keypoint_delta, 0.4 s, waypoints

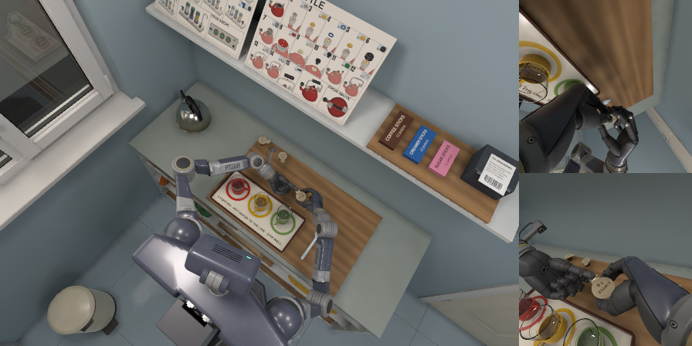R 263 1361 520, -58 71 40, 52 -6 85, 31, tips 13 22 124, 24 68 126, 6 68 125, -10 43 56, -22 41 51. L 238 1345 550, 88 0 -47, 0 -100 0, 0, tips 15 -43 126, 16 -54 126, 6 -44 71, -10 -40 63, -21 -39 57. Base. Camera 2347, 5 91 42, 100 -5 0

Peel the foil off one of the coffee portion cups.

R500499500507499513492501488t503526493i498488497m500489496r500500500l501499501 L500494499500500502500500502t504467485i507533483m500500495r500500496l501499497 B500500500
